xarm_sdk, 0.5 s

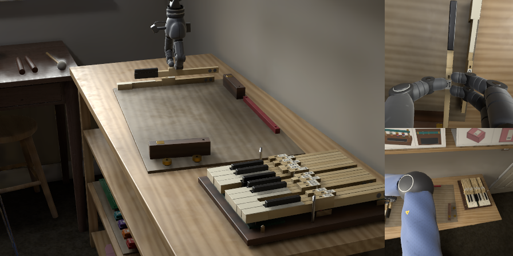R 818 140 90, 0 0 -100, 9 100 0, 6, tips 0 -15 159, 15 13 160, -15 13 161. Base. Camera 174 -1884 714, 30 88 -37, 94 -33 -1
arm.set_servo_cartesian([818.1, 140.5, 89.6, 179.7, 0.1, 174.7])
arm.set_gripper_position(32)
arm.move_thumb(0.0, -15.3, 159.1)
arm.move_index(15.2, 13.0, 160.2)
arm.move_middle(-15.2, 12.9, 160.5)
base.move(0.0, 0.0, 0.0)

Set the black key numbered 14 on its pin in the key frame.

arm.set_servo_cartesian([802.4, 4.4, 100.2, 180.1, -0.1, 175.1])
arm.set_gripper_position(0)
arm.move_thumb(0.0, -7.4, 154.0)
arm.move_index(15.2, 7.0, 157.3)
arm.move_middle(-15.2, 6.9, 157.5)
base.move(-0.1, 0.1, 0.0)
